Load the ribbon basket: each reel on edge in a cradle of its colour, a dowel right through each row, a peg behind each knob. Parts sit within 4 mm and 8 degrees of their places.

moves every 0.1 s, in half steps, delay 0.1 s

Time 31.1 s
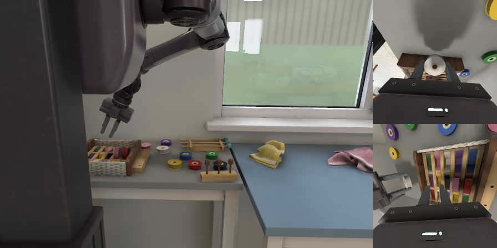C515 R424572484453588501588547498023e520481455 L393581483548587498503500600051e326478430

R472476511500500535500 L576470519501500467500
R479480509501500527500 L558476514501500475500
R486486504501500519500 L537484508500498484500
R494492500501500511500 L520492502501498490500
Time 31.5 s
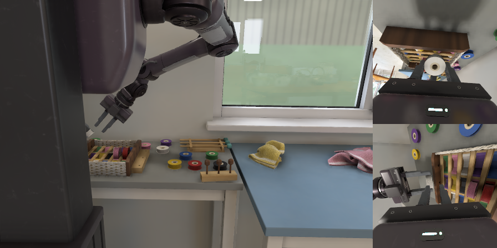C515 R418567487432574501574568498023e526486452 L409575487567574498503500600051e329482432

hold
L501498498500500500500
hold
R499502498500500500514
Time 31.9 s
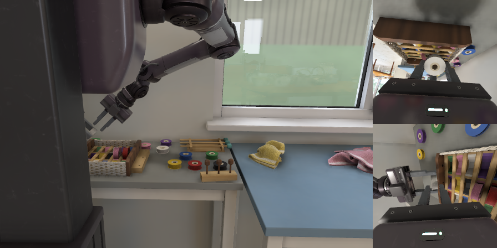C515 R417566488429570502570571498023e527488451 L411574488571571498502500600051e329483432

R486514498
R473526499501500498500
R473528499
R478520498
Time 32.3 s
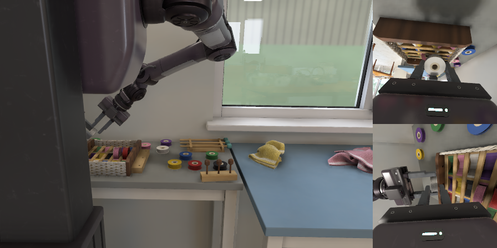C515 R414570488429571502571571498030e523490452 L411575488571571498502500600051e329483432

R490510497
R501502498
hold
hold
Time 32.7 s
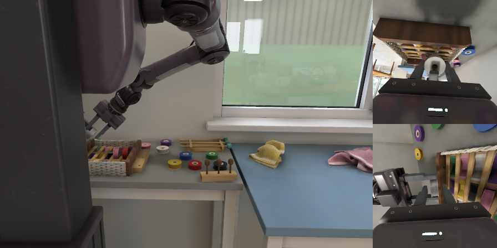C515 R410573488430571502571570498037e520491453 L411575488571571498502500600051e329483432

R501498498500500500462
hold
hold
hold
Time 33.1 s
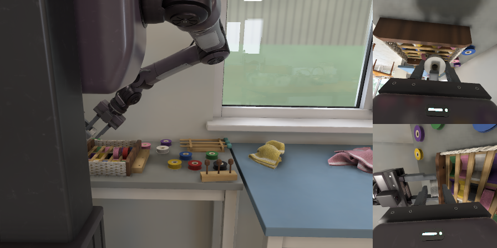C515 R410573488430571502571570498034e520491453 L411575488571571498502500600051e329483432

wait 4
L501498498500500500518
hold
hold
hold
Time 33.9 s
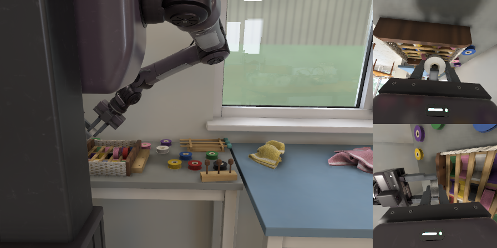C515 R410573488430571502571570498017e520491453 L411575488571571498502500600051e329483432

hold
hold
hold
hold
R506498500504500495500 L490488497499500502500
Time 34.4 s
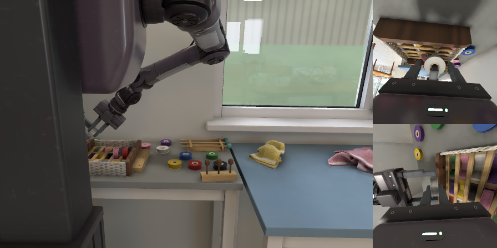C515 R410573488430571502571570498017e520491453 L411575488571571498502500600069e329483432

R513500506506502485500 L471472500499496504500
R518500509506504477500 L451470518498490508500
R523500508508504471500 L438488543496484513500e502478507
R526500511511504468500 L435508563495478517500
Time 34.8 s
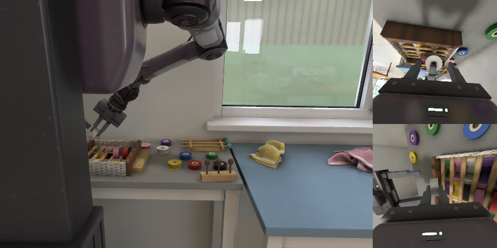C515 R413573490440580506580560499017e518488454 L403570491568574501497501600069e327480429

R529500514512504466500e458460517 L438520572497476520500
R529500514512504466500 L442528573496476522500
R530498512512506466500 L443530571496476522500
R530500511512506466500 L443530569495478519500
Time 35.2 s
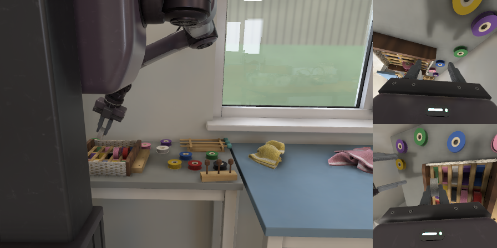C515 R419574493462591515593538501017e511480457 L389576508555583509478503598069e331479435

R530500512512504466500 L441528571497478520500
R530500512512504466500 L443532569496476522500
R528502512512504466500 L444542565494476521500
R524506509508504471500 L457542550495480517500
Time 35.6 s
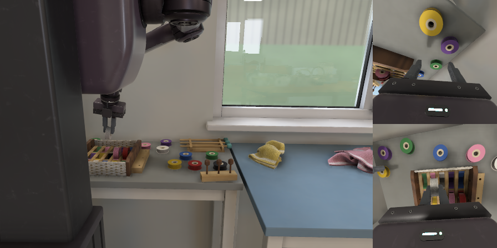C515 R425574496488596524599513500017e500475459 L376583524539591514461502592069e341482444

R515508504505504481500 L475536528498484514500
R508506500505502491500 L491524510
L498508499501496504500
R503500497 L502498494501498502500
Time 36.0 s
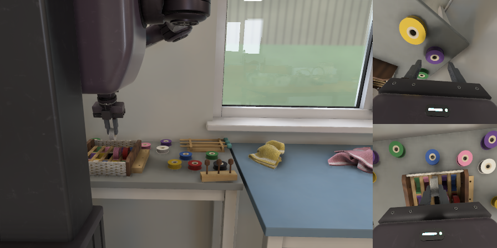C515 R428576497501596528600500498017e491475459 L370590530531594516453501588069e354488450

hold
hold
R501522496 L501508496
R502546494 L503518497
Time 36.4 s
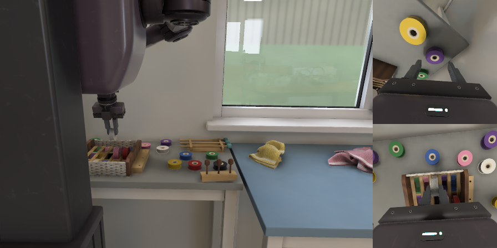C515 R428576497500596528600500498017e491475459 L370590530530594516452500588069e353488450

R503554497 L504526495
R502548499 L504526495
R501534496500500500500 L502520494
R503518497 L504510495
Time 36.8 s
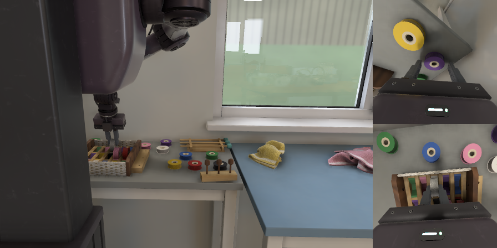C515 R428588497501596527600500498017e489482457 L370597530530594516452500588069e358492451

L502504494
R501500496
hold
hold
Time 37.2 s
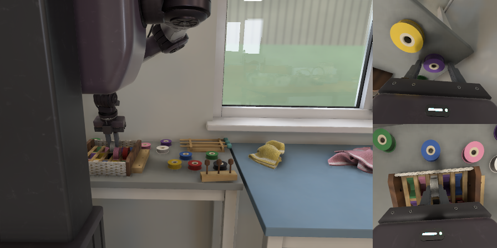C515 R428589497501596527600500498017e488483457 L370598530530594516452500588069e360494451

hold
hold
L503496490
L503494488
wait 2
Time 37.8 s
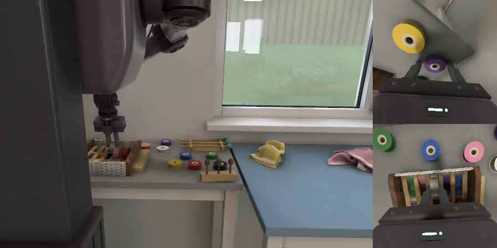C515 R428589497501596527600500498017e488483457 L370598530530594516452500588069e359493451

hold
R501500498500500500510 L504496495500500500460
R501500498500500500506 L504496495500500500460
L502498494500500500460
L502498494
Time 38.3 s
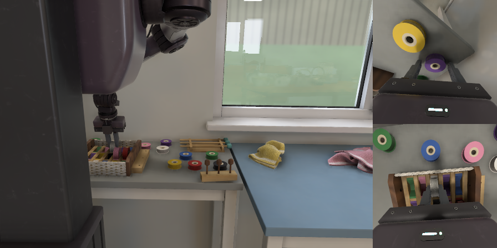C515 R428589497501596527600499498017e488484457 L371598530530594516452500588068e359493451

L502496494500500500460
R502498499 L504496495500500500490
R503486497 L504486495501500498490
R505462489499500502500 L504456493502502494490
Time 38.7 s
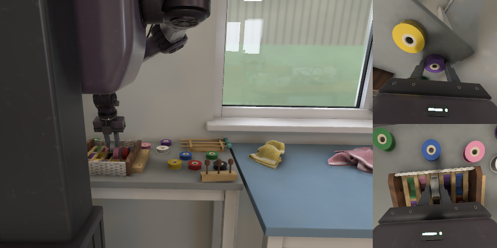C515 R428589497501596527600500498023e488484457 L371598530531594516452501588051e359493451

R504450485498500508500 L507428490503504488500
R503460488495498517500 L519412483502506480500e447454483
R502474492491496526500e565486506 L539412473502510471500e450460478
R504476495489496532500 L562426463502510469500
